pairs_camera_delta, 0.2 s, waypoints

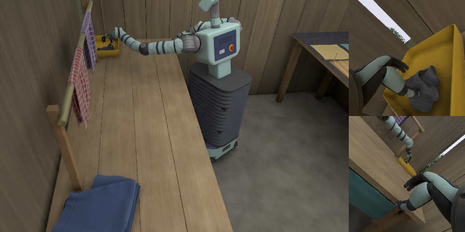R 55 -633 2302, -45 71 54, -89 -28 -37, 40, tips 13 13 104, 18 66 105, 4 66 105. L -538 -584 2189, -29 59 75, 78 60 -17, 58, tips 13 -4 104, 18 -75 105, 3 -75 105. Base. Camera 1893, 4 -75 -66

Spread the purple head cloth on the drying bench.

R: position x=+0 y=+0 z=+0 rotation rx=-0.1 ry=+0.3 rz=+0.1 grip=+1 thumb thumb_x=+0 thumb_y=-1 thumb_z=+0 index index_x=+0 index_y=+0 index_z=+0 middle middle_x=+0 middle_y=+0 middle_z=+0 | L: position x=+6 y=-14 z=-18 rotation rx=+0.8 ry=-0.4 rz=+0.8 grip=+1 thumb thumb_x=+0 thumb_y=+0 thumb_z=+0 index index_x=+0 index_y=+0 index_z=+0 middle middle_x=+0 middle_y=-1 middle_z=+0 | base forward=+0 left=+0 turn_left=+0.0
